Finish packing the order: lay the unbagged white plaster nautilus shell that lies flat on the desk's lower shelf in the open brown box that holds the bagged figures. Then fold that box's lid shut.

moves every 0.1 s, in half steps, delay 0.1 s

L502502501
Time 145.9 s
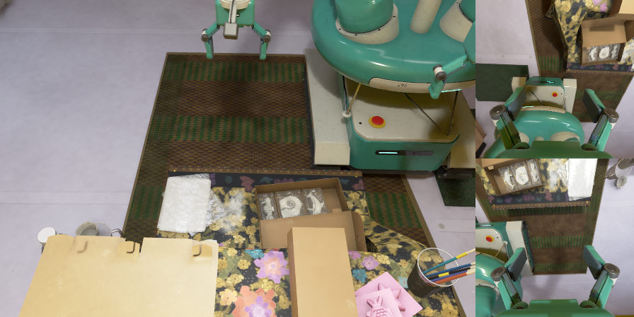C551 R501626421500600500400500504096e537535474 L601617380500600500400500505096e652545430

R498510489498500499500
R493526472496500500496
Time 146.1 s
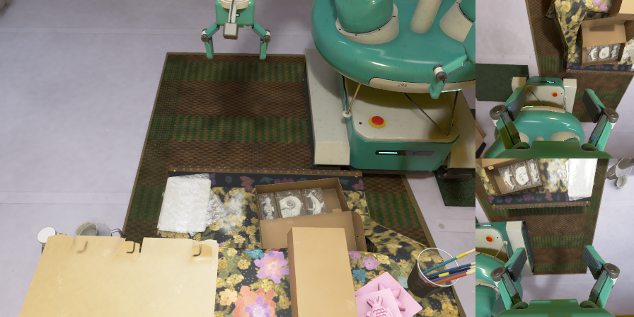C551 R501626420500600499400500505096e536535474 L601617380500600500400500505096e652545430

R486544452493498502500
R479558435491498501497
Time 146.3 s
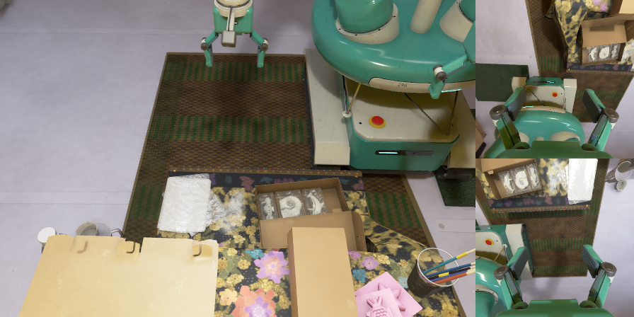C551 R500629417500600498400500504092e535536472 L601617380500600500400500505096e652545430

R477568423489498500500
R476570421487498501500
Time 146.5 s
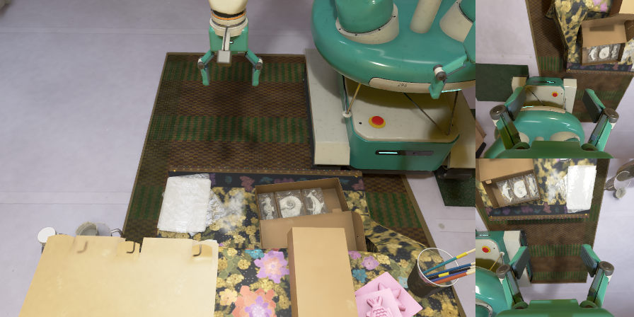C551 R497638407500600494400501503089e529542462 L601617380500600500400500505096e652545430

R476568421487498501497
R476568421487498501495
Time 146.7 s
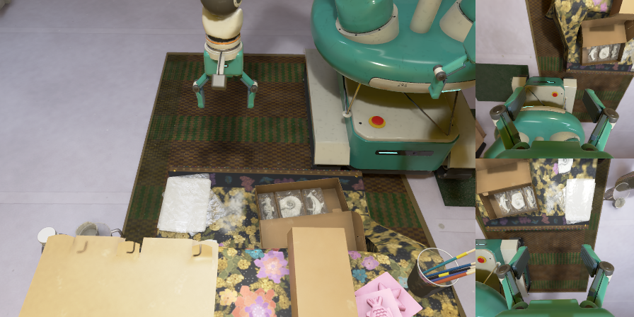C551 R494645398500599489400500502086e525547455 L601617380500600500400500505096e652545430

R476570421487498501500
R476568421487498501497
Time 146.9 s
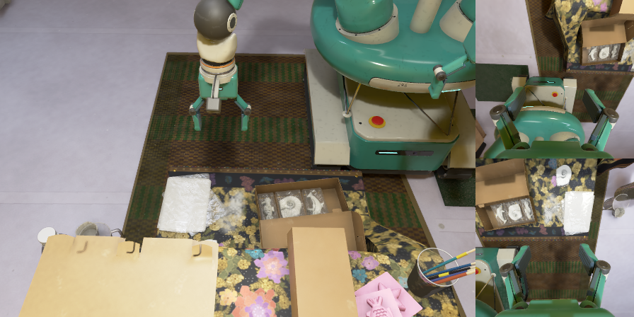C551 R492653389500599485400500502084e521554449 L601617380500600500400500505096e652545430

R476568421487498501500
R476568421487500501500
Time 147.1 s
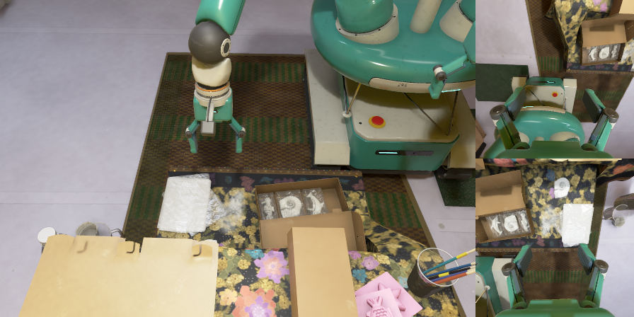C551 R489660380500598481400500501081e518562442 L601617380500600500400500505096e652545430

R475568423487498501497
R477570423487498500495
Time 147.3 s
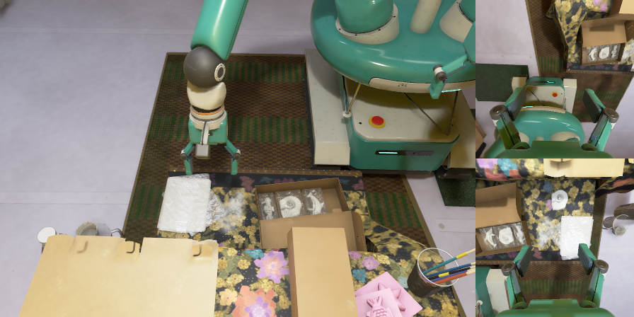C551 R486668372500597476400500500078e516570437 L601617380500600500400500505096e652545430

R478572426489500500500
R481576429489500502500
